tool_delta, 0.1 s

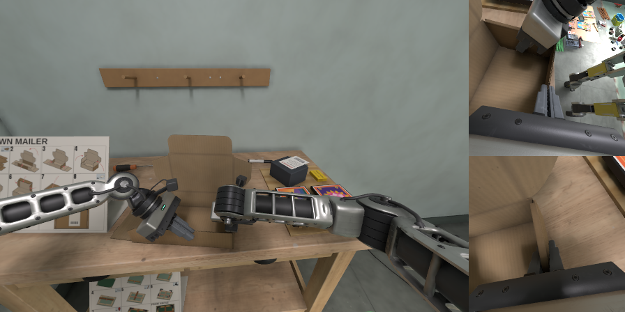R -1 422 364, 4 85 52, 100 1 -9, 10. L -122 393 290, 66 75 -4, -7 1 -100, 3. Base. Camera 1329, 0 47 88, 100 0 0

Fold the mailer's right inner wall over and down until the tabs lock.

R503502505499503501498 L499502503498500501497 B500500500
